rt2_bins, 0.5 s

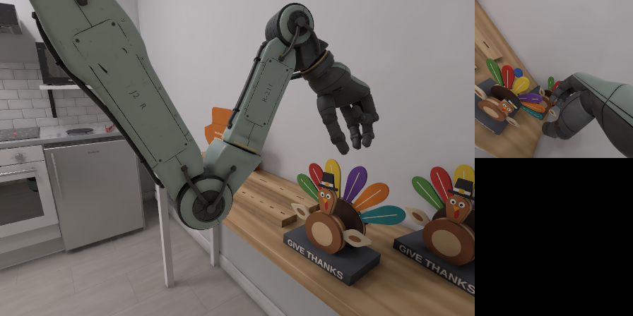R 519 -232 305, -5 -42 -91, 98 -18 2, 50, tips 19 21 149, 31 91 150, 8 90 149, -13 49 79. Base. Camera -39 -408 429, 71 64 -28, 67 -74 0

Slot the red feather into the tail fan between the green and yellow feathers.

1 128 128 128 128 128 128 145 128 128 128 128 128 128 128 128 128 128 128 128 128 128 128
